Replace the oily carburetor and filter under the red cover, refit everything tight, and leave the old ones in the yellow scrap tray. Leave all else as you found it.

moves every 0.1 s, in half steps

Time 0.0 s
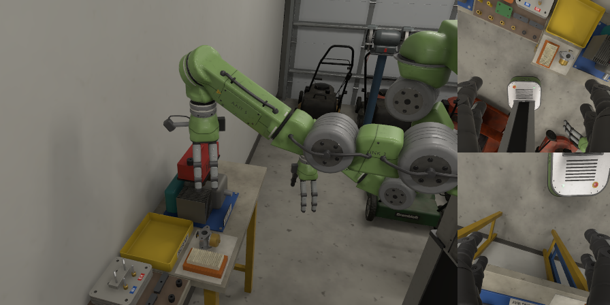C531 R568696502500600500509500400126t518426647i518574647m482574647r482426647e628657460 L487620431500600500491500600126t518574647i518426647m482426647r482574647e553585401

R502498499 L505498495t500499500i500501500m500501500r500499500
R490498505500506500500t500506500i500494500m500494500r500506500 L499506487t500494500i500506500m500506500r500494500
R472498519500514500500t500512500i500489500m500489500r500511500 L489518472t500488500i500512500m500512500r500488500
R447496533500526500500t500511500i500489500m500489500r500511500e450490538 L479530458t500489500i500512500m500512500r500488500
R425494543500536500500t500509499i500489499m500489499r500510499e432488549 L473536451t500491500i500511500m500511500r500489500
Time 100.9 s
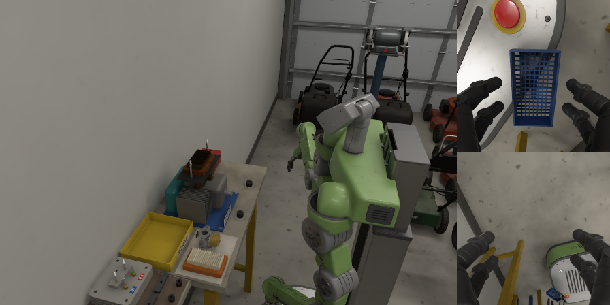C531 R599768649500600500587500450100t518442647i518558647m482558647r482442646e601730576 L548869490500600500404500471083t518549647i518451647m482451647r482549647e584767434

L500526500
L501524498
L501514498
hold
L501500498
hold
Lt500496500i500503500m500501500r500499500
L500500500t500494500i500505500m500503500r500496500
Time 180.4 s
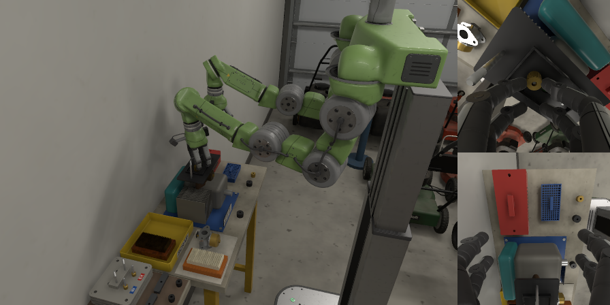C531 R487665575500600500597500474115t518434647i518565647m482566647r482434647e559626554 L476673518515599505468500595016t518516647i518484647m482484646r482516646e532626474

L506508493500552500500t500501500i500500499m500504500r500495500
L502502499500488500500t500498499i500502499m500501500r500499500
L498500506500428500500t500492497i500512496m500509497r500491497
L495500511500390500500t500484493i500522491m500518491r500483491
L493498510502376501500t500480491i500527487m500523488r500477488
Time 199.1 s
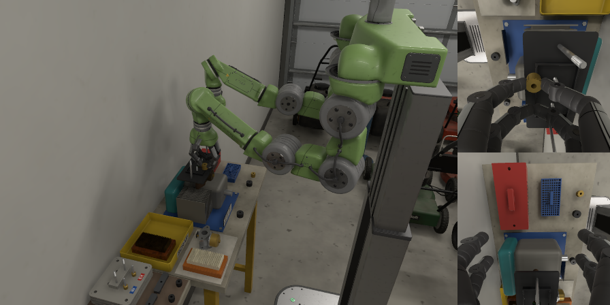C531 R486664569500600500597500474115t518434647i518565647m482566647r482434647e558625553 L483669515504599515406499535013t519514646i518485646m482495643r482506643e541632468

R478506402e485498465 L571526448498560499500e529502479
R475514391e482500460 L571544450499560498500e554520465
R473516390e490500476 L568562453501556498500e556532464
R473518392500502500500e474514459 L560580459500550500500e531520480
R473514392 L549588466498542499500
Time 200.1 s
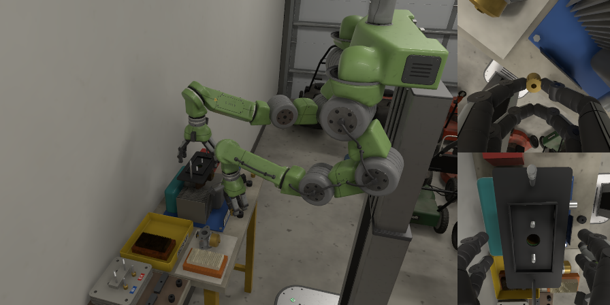C531 R474673523501600501596500473115t518434647i518565647m482566647r482434647e548628534 L510708495514599506461500592013t519514646i518485646m482495643r482506643e567647452

R502502499 L524554488500524500500
L517540492499514502500
L510532495
L505528495
L505528497500500500500
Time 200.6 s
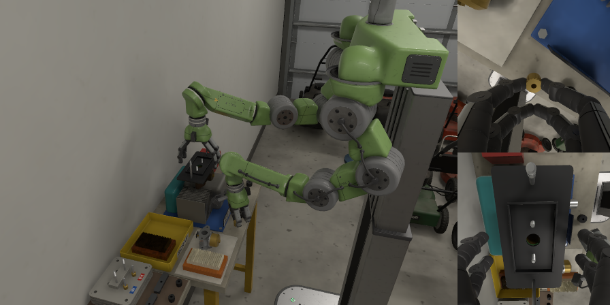C531 R474673523500600500596500473115t518434647i518565647m482566647r482434647e548629534 L513718494515599505469500595013t519514646i518485646m482495643r482506643e570651451

L505528497
L502526499
Le502522499
hold
hold
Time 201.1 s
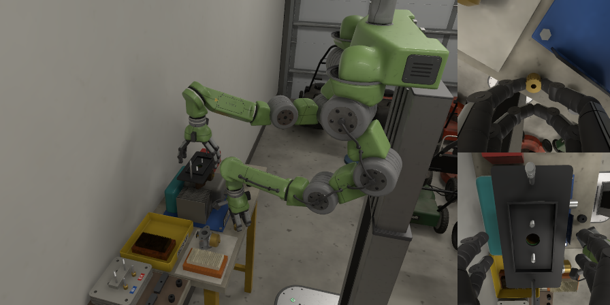C531 R474673523500600500596500473115t518434647i518565647m482566647r482434647e548629534 L513722493514599505469500595012t519514646i518485646m482495643r482506643e570654451

hold
L502502501
hold
hold
R501500502
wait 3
R502510501500502500500
R501522502502504501500
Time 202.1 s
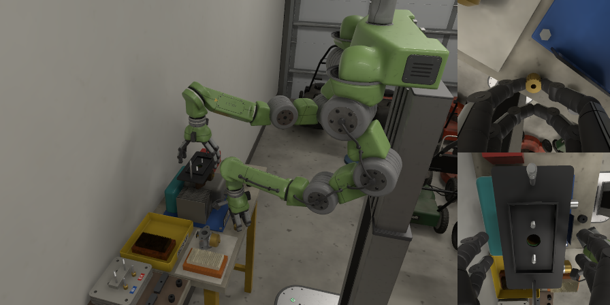C531 R474673524500600500596500473115t518434647i518565647m482566647r482434647e548629535 L513722493514599505469500595012t519514646i518485646m482495643r482506643e570654451

R503528503 Le501508498
R501524502t500503500i500499500m500498500r500502500
R502516501t500505500i500496500m500495500r500504500
hold
Rt500503500i500497500m500496500r500504500
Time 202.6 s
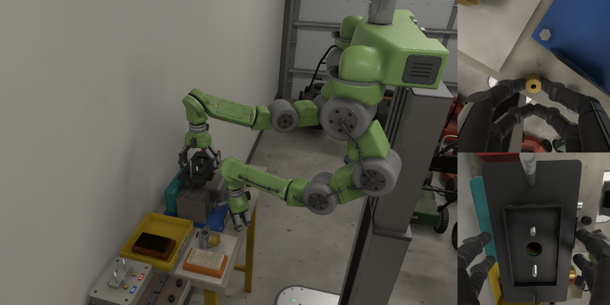C531 R474679524500600500596500472107t518439647i518562647m482562647r482438647e549633535 L513722493514599505469500595012t519513646i518485646m482495643r482506643e570654451

Rt500502500i500497500m500496500r500504500
Ri500497500m500496500r500504500
Rt500502500i500497500m500495500r500504500
Rt500503500i500497500m500495500r500504500
Rt500503500i500497500m500501500r500499500
Rt500499500i500496500m500501500
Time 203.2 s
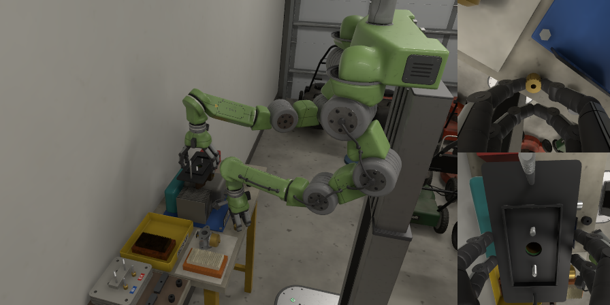C531 R474679524500600501596500472100t518442647i518558647m482558647r482441647e549633535 L513722493514599505469500595012t519513646i518485646m482495643r482506643e570654451

Rt500505501i500492501m500489501r500510501
Rt500513501i500481501m500478501r500522501
Rt500520500i500472500m500470499r500530499
R502496501 Lt500486494i500519492m500512494r500488494
R502480501 Lt500495498i500507498m500504498r500496498
R503462503m500471499 L500500500t500501500i500499500m500499500r500501500
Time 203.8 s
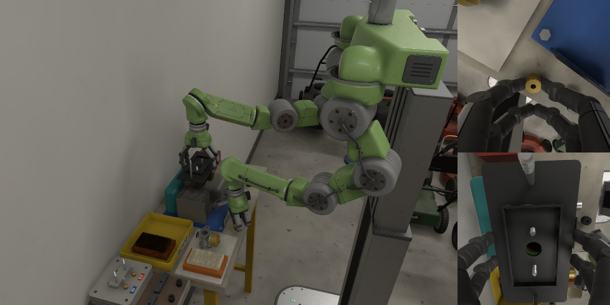C531 R474678524500600501596500472096t518444647i518556647m482556647r482444647e549632535 L513722494514599505469500595013t519514646i518484646m482495643r482506643e570654451

R508454517 Lt500502500m500499500r500501500
R513458535 Lt500502500i500499500m500498500r500501500
R520472562 Lt500502500i500499500m500498500r500502500
R524486582500498500500 L504494501t500505500i500495500m500492501r500507501
R529496594 L504478501t500506500i500494500m500489502r500510502
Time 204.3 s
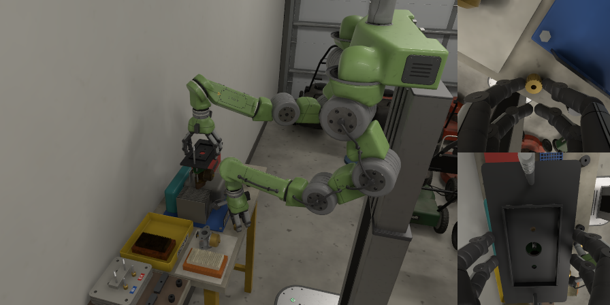C531 R477670533500600500596500472096t518444647i518556647m482556647r482444647e552628540 L513723493515599505469500595019t519517646i518482647m482492643r482509644e570654451

R530496598 L501458502t500502500i500498500m500491502r500508502
R530496600500498500500 L496444505t500505500i500495500m500489502r500511502
R528496598 L491438508500498500500t500510500i500490500m500486501r500514501
R528496598 L484428514499488502500t500513500i500488500m500485501r500515501
R529498596 L476420520499476504500t500509500
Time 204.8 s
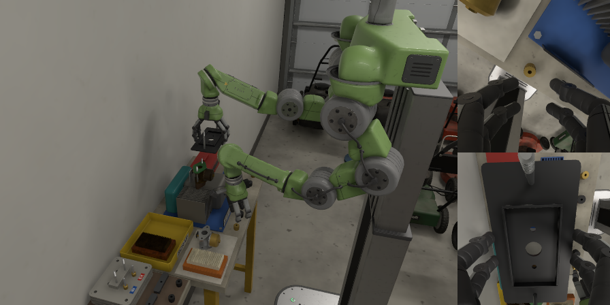C531 R484669561499600500596500473096t518444647i518556647m482556647r482444647e558628549 L511708495514599505466500594044t519530646i518471647m482472646r482528646e568649452

R528498591 L469412527497472503500r500506500
R526496584502498499500 L467408528497472503500m500497500
R521496566 L466406530497472503500
R515496544 L465408529497470503500
R508498521500500500500 L459414534497468503500
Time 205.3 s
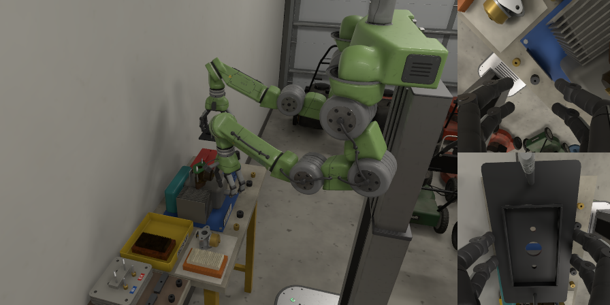C531 R489669580500600500597500474096t518444647i518556647m482556647r482444647e560626556 L503687502509599506445500584052t519534646i518466647m482466646r482534646e559640458

L449424540496464505500
L441438547496456505500
R501498496 L433452554494450507500
L427468558494446507500e433468558
L430484557494446507500e436468555
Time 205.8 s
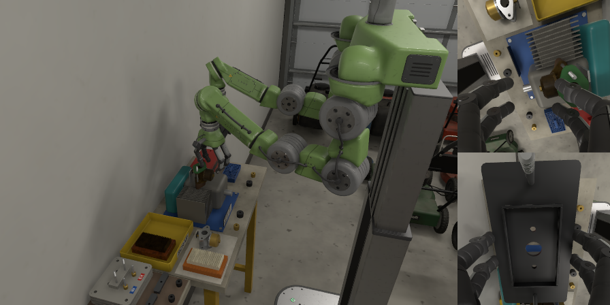C531 R489669581500600500597500474096t518444647i518556647m482556647r482444647e560626557 L487671514503600503418501557052t519534646i518466647m482466646r482534646e543631470

L440500549495450505500
L456514537496460505500
L473526521499478504500
L490534507
L499524498
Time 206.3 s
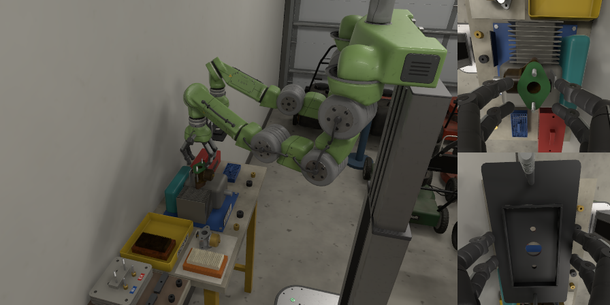C531 R489669582500600500597500474096t518444647i518556647m482556647r482444647e560626557 L474675524501600499404501527052t519534646i518466647m482466646r482534646e534630479

L501510496501500502500
hold
hold
hold
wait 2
R502496494
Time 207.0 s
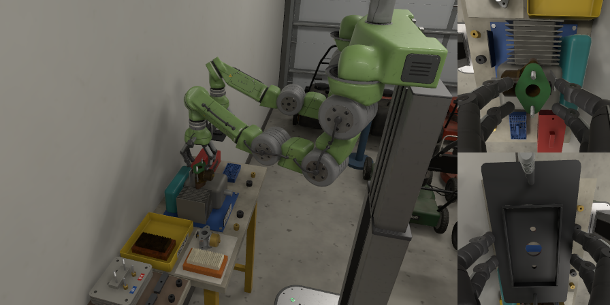C531 R489669582500600500597500474096t518444647i518556647m482556647r482444647e560626557 L474676524500600500404500527052t519534646i518466647m482466646r482534646e534632479

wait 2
R502498499
hold
L503502497
L503508497
L503510497t500495500i500506500m500505500r500495500
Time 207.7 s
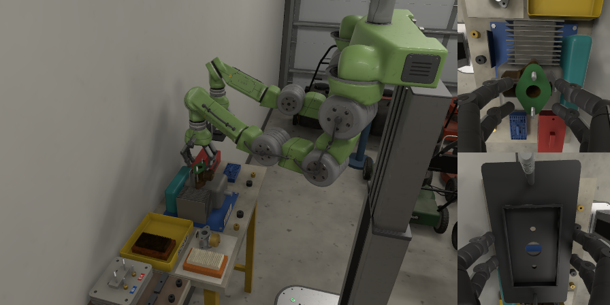C531 R489669581500600500597500474096t518444647i518556647m482556647r482444647e560626557 L474677524500600500404500527052t519534646i518466647m482466646r482534646e534632478

L503506497t500489500i500511500m500511500r500489500
Lt500488500i500512500m500512500r500488500
Lt500489500i500511500m500512500r500489500
Lt500497499i500505499m500504499r500496499
Lt500493498i500511497m500510497r500490497
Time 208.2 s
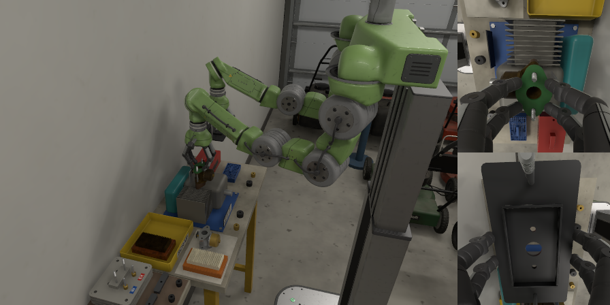C531 R489669581500600500597500474096t518444647i518556647m482556647r482444647e560626557 L474677524499600500404499527028t519521647i518477647m482478647r482523647e535633478

Lt500494498i500512496m500510497r500489496
Lt500493498i500513496m500511497r500487496
Lt500492497i500514495m500513496r500486495
Lt500491497i500516495m500514496r500484495
Lt500490497m500515495r500483495
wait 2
L501480496
L501458496
L501438496
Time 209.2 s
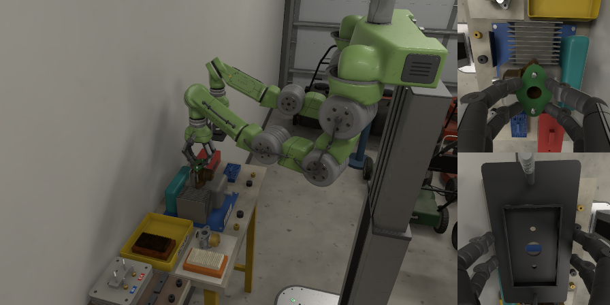C531 R489669581500600500597500474096t518444647i518556647m482556647r482444647e560626557 L474672524500600500404500527027t519520646i518478647m482478646r482523647e534630478

L499438489
L491458458501498498500
L482484424
Re496502501 L479508407e503494455
L480520411
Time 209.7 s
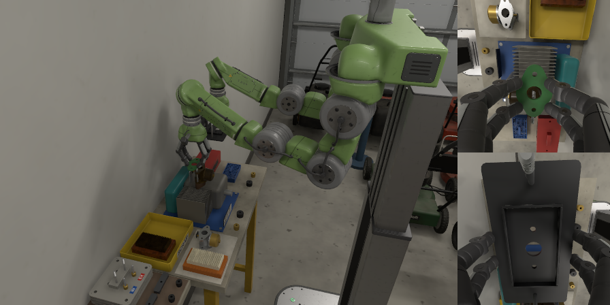C531 R489669581500600500597500474096t518444647i518556647m482556647r482444647e560626557 L471666512500600500403500526027t519520646i518478647m482478646r482523647e534625472

L485534435
L493542465
L498540487
L501534496498498501500
L502530501
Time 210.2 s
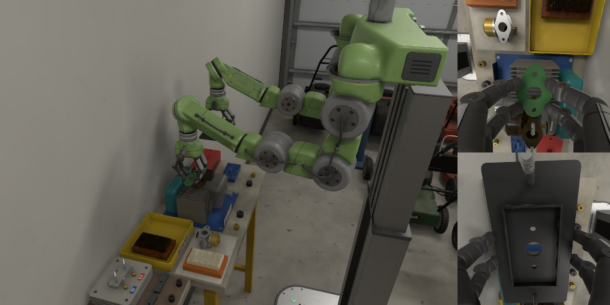C531 R489669581500600500597500474096t518444647i518556647m482556647r482444647e560627557 L468676502500600500403500526027t519520646i518478647m482478646r482523647e535630468

L504530499
L504530499
L503530497
L502530499
L502532499
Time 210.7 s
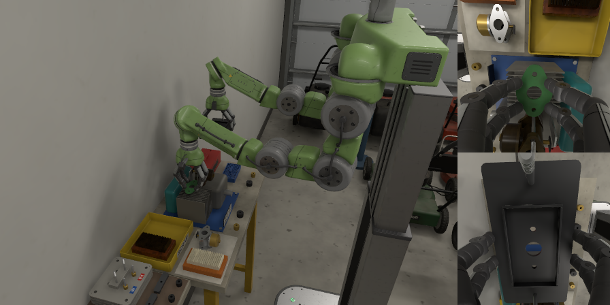C531 R489669581500600500597500474096t518444647i518556647m482556647r482444647e560627557 L469685502500600499403500525027t519520646i518478647m482478646r482523647e536635468

L501530498
L502532499
L502530499
L502530499
L502528499
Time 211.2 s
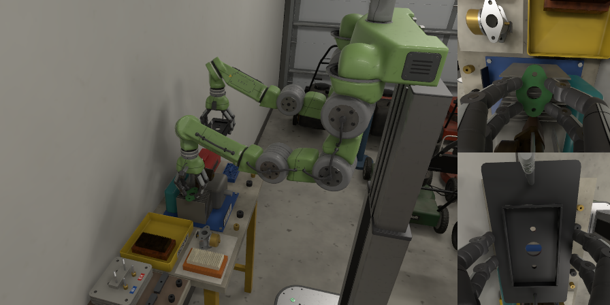C531 R489669581500600500597500474096t518444647i518556647m482556647r482444647e560627557 L469692503500600499403500525027t519520646i518478647m482478646r482523647e537639467

L502526499
L502516499
hold
hold
Lt499491497i500516494
L502500499t499496498i500510496m500508497r500490496
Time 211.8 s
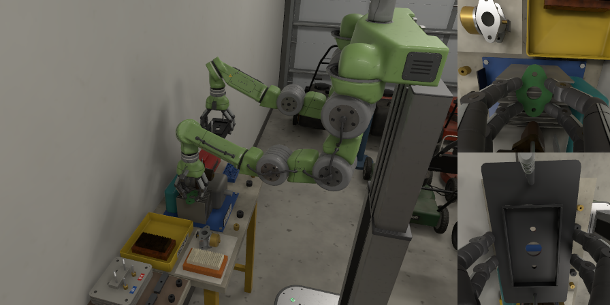C531 R489669581500600500597500474096t518444647i518556647m482556647r482444647e560627557 L469696503500600500403500525027t519520646i518478647m482478646r482523647e537641467

Lt499506500i500498499m500497500r500502499
Lt499513500i500489500m500489500r500510500
Lt500513500i500488500m500487500r500511500
Lt500509500
L503496497r500506500
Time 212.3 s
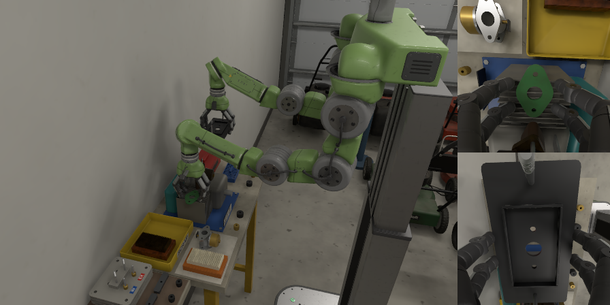C531 R489669581500600500597500474096t518444647i518556647m482556647r482444647e560627557 L469696503500600499403500525052t518534646i518467646m482466646r482533646e537641467

L502492499t500502500i500497500m500497500r500505500
L502474501500498500500t500505500i500495500m500495500r500506500
L502454501500494500500r500504500
L503426505500486500500
L505408510500476500500
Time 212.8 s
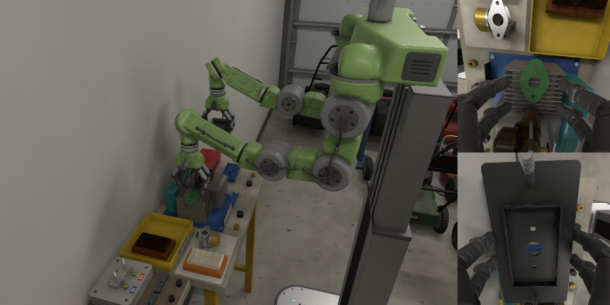C531 R489669581500600500597500474096t518444647i518556647m482556647r482444647e560627557 L469684503500600500402500518061t518539646i518462646m482462646r482538646e536637468

L509402519500464500500
L509412526500452500500
L509444527500444500500
Re496502501 L508476523501442498500e491484516
Re500494500 L508496523501440498500e494494513
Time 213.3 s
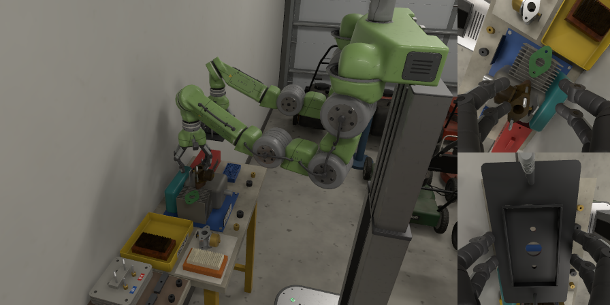C531 R489669581500600500597500474096t518444647i518556647m482556647r482444647e560627557 L470670509500600500402500478062t518539646i518461646m482461646r482539646e534629472

L509498526500440500500
L511500526500438500500
L511498526500438500500
L511498526500440500500
L511498526500440500500
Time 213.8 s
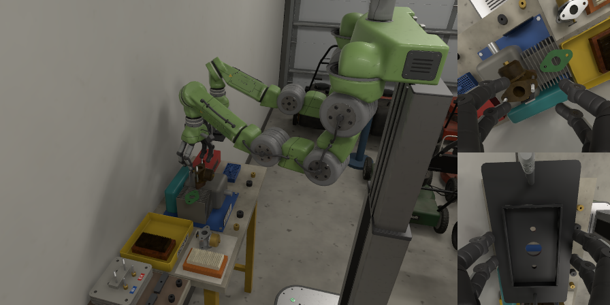C531 R489669581500600500597500474096t518444647i518556647m482556647r482444647e560626557 L472670517500600499428500430062t518539646i518461646m482461646r482539646e533631476

L509500526500440500500
L509500527502440501500
L510506524502446501500
L508514517500458500500
L506528508500476500500
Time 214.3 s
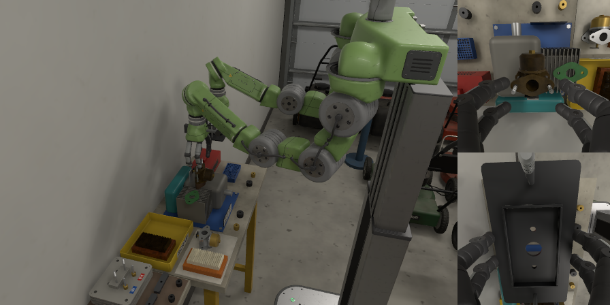C531 R489669581500600500597500474096t518444647i518556647m482556647r482444647e560626557 L474671523500600500469500405062t518539646i518461646m482461646r482539646e532634480

L504534501
L503526497
hold
hold
hold
L503508497
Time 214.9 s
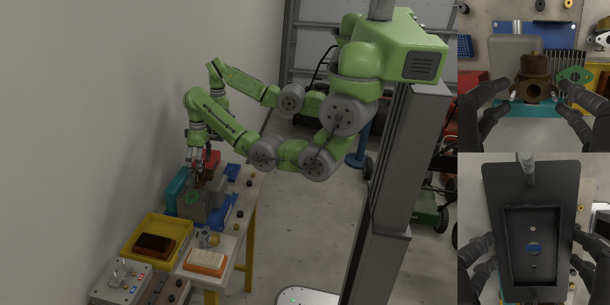C531 R489669581500600500597500474096t518444647i518556647m482556647r482444647e560626557 L474676524500600500473500404062t518539646i518461646m482461646r482539646e533638480

L503518497
L503522497
L502518499501500502500t500497500i500503500m500503500r500497500e502506499
L502510499t500492500i500508500m500508500r500492500
Lt500488500i500512500m500512500r500488500
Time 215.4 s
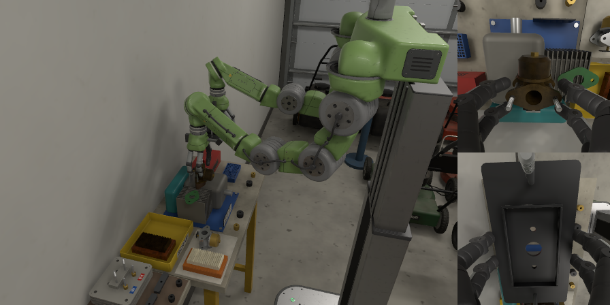C531 R489669581500600500597500474096t518444647i518556647m482556647r482444647e560625557 L474681524500600500473500404059t518538646i518463646m482462646r482537646e534640479

Lt500489500i500512500m500512500r500488500
Lt500489500i500512500m500511500r500488500
Lt500497500i500506499m500505499r500494499
Lt500486496i500520493m500521493r500479493
Lt500477491i500533485m500533486r500467485
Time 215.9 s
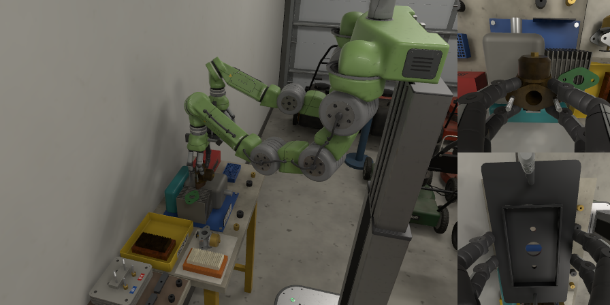C531 R489669581500600500597500474096t518444647i518556647m482556647r482444647e560626557 L474681524499600500473500404033t519524646i518476646m482475646r482524646e534640479

Lt500477491i500532485m500532486r500467485
L503498497t499483494i500525490m500522492r500477491
Lt499487496i500521493m500515495r500484494
L505498497500498500500t499492498i500514496m500508498r500490497
Lt499496499i500509498m500503499r500496499
Lm500504499r500495499
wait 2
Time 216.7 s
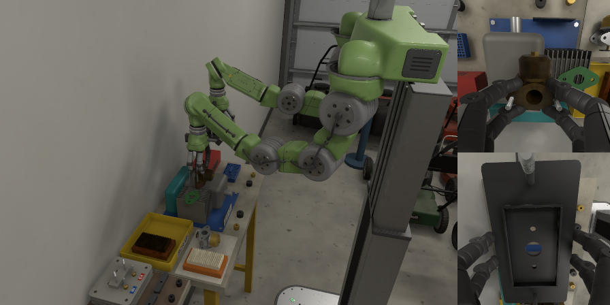C531 R489669581500600500597500474096t518444647i518556647m482556647r482444647e560626557 L474681524500600500473500404028t520522646i518478646m482482645r482519646e534640479

L505478497
L505456497
L505436497
L505430497
L503426497
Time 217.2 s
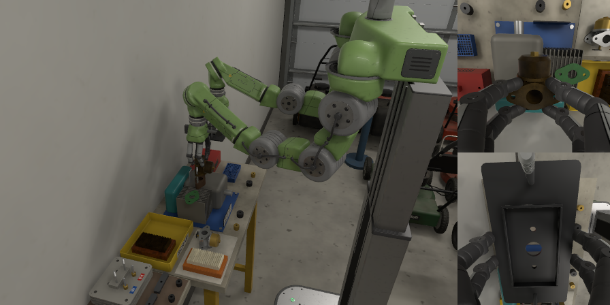C531 R489669581500600500597500474096t518444647i518556647m482556647r482444647e560626557 L474670524500600500473500404028t520522646i518478646m482482645r482519646e533634479

L502426494
L494428486
L484436475
L467456449
L453480426
